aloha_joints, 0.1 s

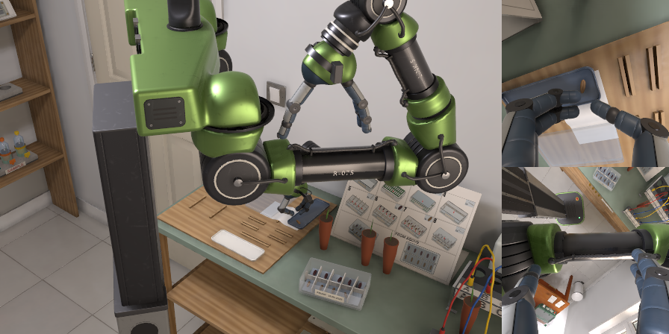R joints 4 80 131 3 109 -2, 243 -236 1645, 0 0 -100, 100 0 0, 126, tips 0 -75 146, 12 74 147, -12 74 147. L joints 34 17 62 -12 -112 -19, 421 475 902, 7 3 -100, -96 -27 -8, 12, tips 0 15 129, 12 -14 130, -12 -14 131. Torso joints 842. Base. Camera -67 -1083 2128, 17 83 -54, 98 -21 0
[0.596, 0.294, 1.076, -0.210, -1.954, -0.337, 0.10, 0.000, 0.015, 0.129, 0.012, -0.014, 0.130, -0.012, -0.014, 0.131, 0.069, 1.398, 2.290, 0.047, 1.899, -0.038, 1.00, 0.000, -0.075, 0.146, 0.012, 0.074, 0.147, -0.012, 0.074, 0.147, 0.842, 0.000, 0.000, 0.000]

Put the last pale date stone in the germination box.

[0.591, 0.310, 1.043, -0.210, -1.946, -0.327, 0.10, 0.000, 0.015, 0.129, 0.012, -0.013, 0.130, -0.012, -0.014, 0.131, 0.068, 1.396, 2.288, 0.046, 1.903, -0.037, 1.00, 0.000, -0.075, 0.146, 0.012, 0.074, 0.147, -0.012, 0.074, 0.147, 0.842, 0.000, 0.000, 0.000]
